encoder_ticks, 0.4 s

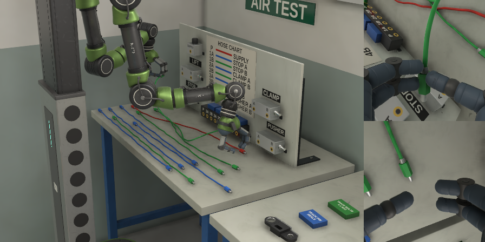R joints 25 1 95 -17 -113 -24, 435 -423 927, 30 -17 -94, 95 -2 31, 24, tips 0 -21 129, 12 20 131, -12 20 131. L joints 23 2 112 -4 -114 -88, 462 299 1041, 26 -54 -80, -37 71 -60, 4, tips 0 10 127, 12 -10 130, -12 -12 131. Torso joints 791. Base. Camera -659 -2025 1776, 44 83 -35, 88 -47 -1
2335,2063,3127,1858,760,1778,24,0,-21,129,12,20,131,-12,20,131,2310,2067,3323,2007,746,1050,4,0,10,127,12,-10,130,-12,-12,131,791,0,0,2048

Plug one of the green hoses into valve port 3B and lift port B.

2335,2064,3127,1858,760,1778,24,0,-20,128,12,20,131,-12,20,131,2263,2099,3280,2094,747,939,0,0,1,122,12,0,124,-12,-1,124,791,0,0,2048
